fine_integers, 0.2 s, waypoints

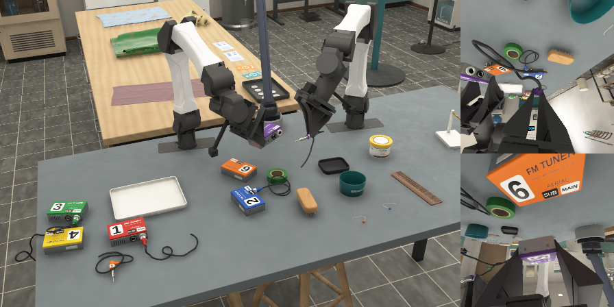R 258 -102 98, -23 73 -64, -88 -43 -17, 60. L 379 34 172, 24 -58 -78, 97 20 15, 12. Camera 1529 -363 831, -85 12 -51, 17 99 -4
25800,-10199,9793,-21065,12012,8300,5969,37865,3410,17192,16264,19025,-4060,1151

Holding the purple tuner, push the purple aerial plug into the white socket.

24282,-7940,9992,-21905,10485,8922,4966,36178,4170,16995,17736,17970,-4285,151
